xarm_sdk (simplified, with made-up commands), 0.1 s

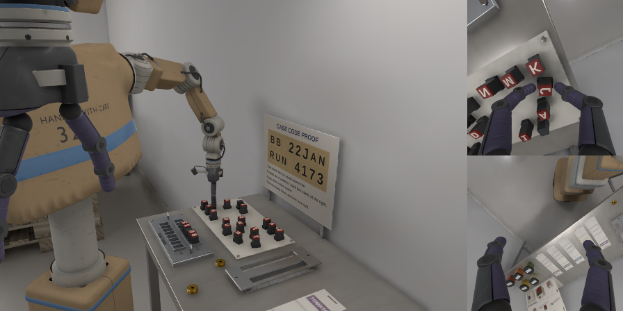R 338 -371 481, 0 0 -100, 0 100 0, 126, tips 0 -74 146, 0 74 147. L 151 597 32, 0 0 -100, -31 95 0, 30, tips 0 24 146, 0 -23 146. Base. Camera 580 -618 630, -26 92 -30, 96 28 0
right.set_servo_cartesian([338.3, -370.7, 481.0, -179.9, -0.1, 180.0])
right.set_gripper_position(850)
right.move_thumb(0.0, -74.4, 146.1)
right.move_index(0.0, 73.7, 146.7)
left.set_servo_cartesian([150.8, 597.2, 32.5, 179.9, -0.3, -161.8])
left.set_gripper_position(205)
left.move_thumb(0.0, 23.8, 145.8)
left.move_index(0.0, -23.2, 146.2)
base.move(0.0, 0.0, 0.0)

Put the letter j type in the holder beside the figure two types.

right.set_servo_cartesian([338.4, -370.6, 481.0, -180.0, -0.2, 180.0])
right.move_index(0.0, 73.6, 146.8)
left.set_servo_cartesian([151.0, 597.4, 32.8, 179.9, -0.1, -161.8])
left.set_gripper_position(192)
left.move_thumb(0.0, 21.8, 145.8)
left.move_index(0.0, -21.2, 146.2)
base.move(0.1, 0.0, 0.0)
